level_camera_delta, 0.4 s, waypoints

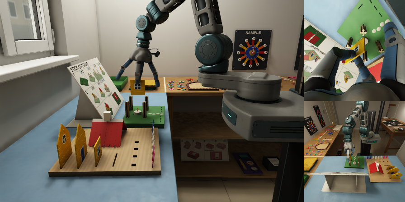R -71 206 1027, -17 98 1, -11 -1 -99, 0, tips 0 -8 156, 98 0 156, 0 8 157, -98 0 156. Base. Camera 382, 0 29 96, 100 1 0

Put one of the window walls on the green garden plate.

R501503510500496500500t500517489i500500499m500472479r500500500 B500500500
